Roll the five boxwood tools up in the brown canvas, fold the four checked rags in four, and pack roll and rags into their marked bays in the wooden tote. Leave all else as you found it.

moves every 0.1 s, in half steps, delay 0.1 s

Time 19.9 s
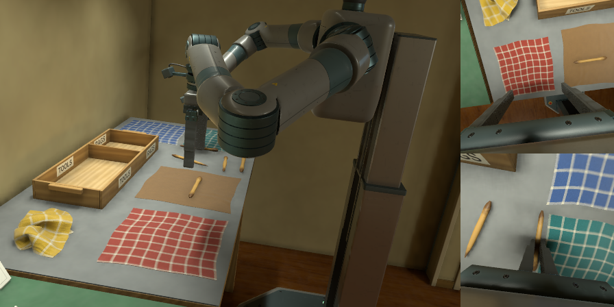C520 R484652677500600500512500599014e536534722 L488598507500600500513500599128e515550429

R504424476500492500500
R506426453500480500500
R509448426500466500500
R510470405500456500500e448488467
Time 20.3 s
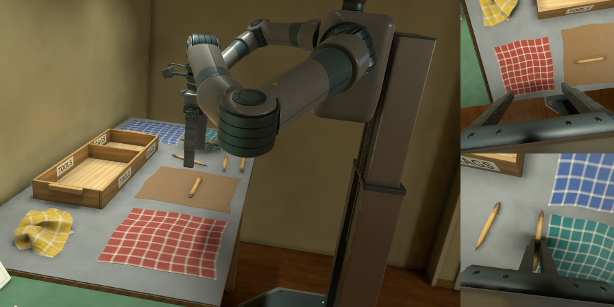C520 R485643675500600500509500600014e538530724 L488598507500600500513500599128e515550429

R513488394500450500500
R513494388500448500500
R516498385500448500500
R516498385500448500500
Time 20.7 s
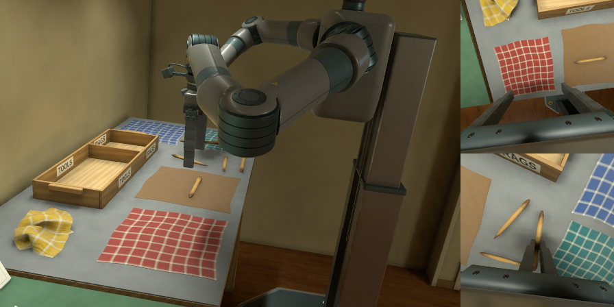C520 R486640660500600500485500599014e530529719 L488598507500600500513500599128e515549429

R515500382500448500500e423506435
R514500384497446500500e422504426
R514500384497446500500
R516498385497446500500
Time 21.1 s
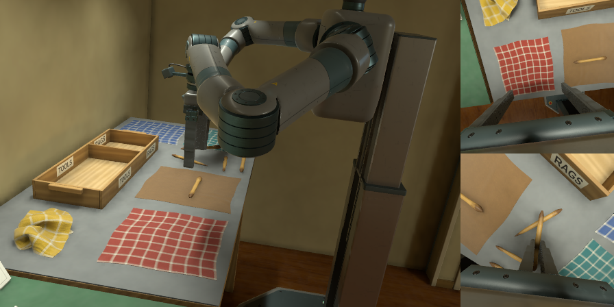C520 R488640643500600500459500591014e519530709 L488598507500600500513500599128e515549429

R516500385500448500500
R516498385500448500500
R514498384500448500500
R514498384500446500500e432506400
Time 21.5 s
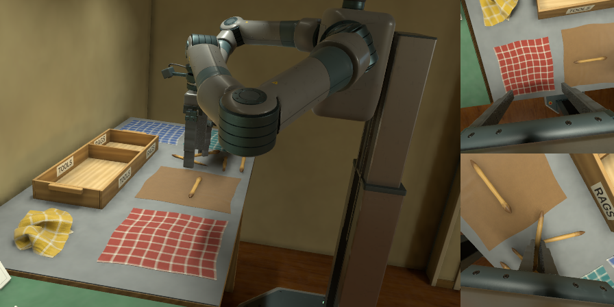C520 R490640625500600500435500576014e508531697 L488598507500600500513500599128e515549429

R516500385499446501500e437506395
R516500385499446501500e441504394
R514500386499448501500e446506391
R514498386500448500500e451504389
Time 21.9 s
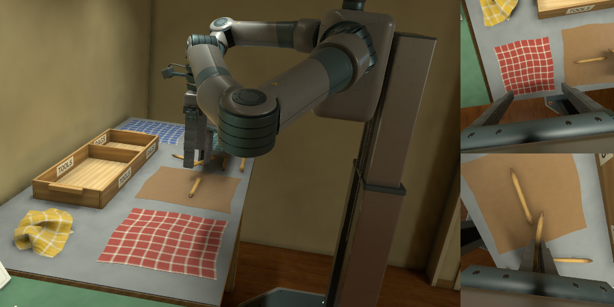C520 R492640608500600500417500555014e498532682 L488598507500600500513500599128e515549429

R514500386500448500500e455504385
R516502391500448500500
R515512403497454500500
R512524420497462500500
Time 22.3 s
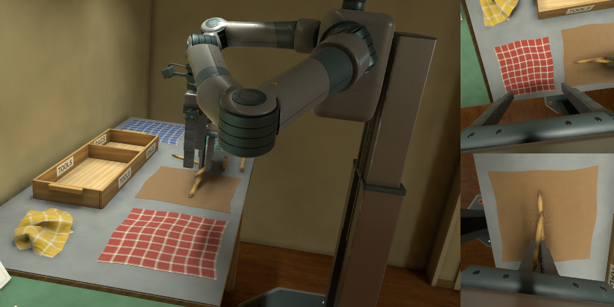C520 R493640591500600500405500531014e491532665 L488598507500600500513500599128e515549429

R509538447497474500500
R505548469
R504550487
R501548496
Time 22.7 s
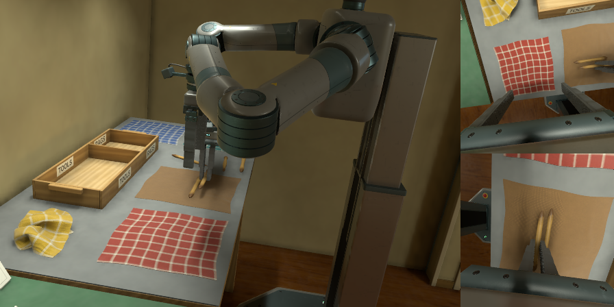C520 R494645580500600500401500514014e488536655 L488598507500600500513500599128e515549429

R501532499
R501518501
hold
hold
